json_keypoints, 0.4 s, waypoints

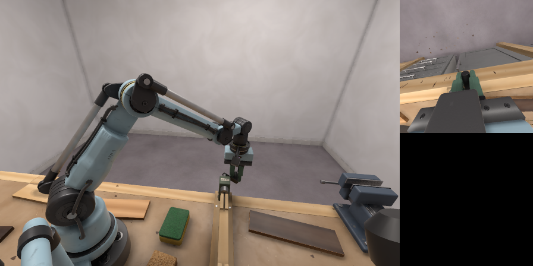R 472 -40 945, 0 0 -100, 71 -71 0, 18. Camera 55 -367 1396, 54 71 -46, 80 -60 0
{"arm": {"points": [472.2, -40.5, 1065.2, 458.5, -26.8, 945.2, 485.3, -53.5, 945.1]}}

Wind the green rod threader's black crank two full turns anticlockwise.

{"arm": {"points": [473.9, -41.1, 1071.2, 438.8, -6.5, 951.2, 508.2, -76.2, 951.1]}}
